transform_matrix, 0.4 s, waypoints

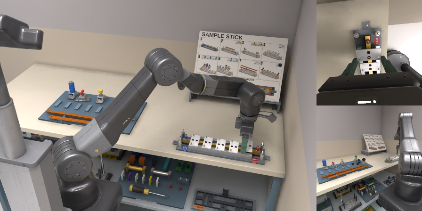R 427 -560 59, 0 0 -100, -100 0 0, 71. Base. Camera -699 -518 933, 81 23 -54, 26 -96 -1
matrix: -0.003 -1.000 0.001 0.427 -1.000 0.003 0.002 -0.560 -0.002 -0.001 -1.000 0.059; gripper: 0.071
base: 0.000 0.000 0.000

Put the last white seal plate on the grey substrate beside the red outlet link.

matrix: -0.003 -1.000 0.001 0.427 -1.000 0.003 0.002 -0.560 -0.002 -0.001 -1.000 0.043; gripper: 0.060
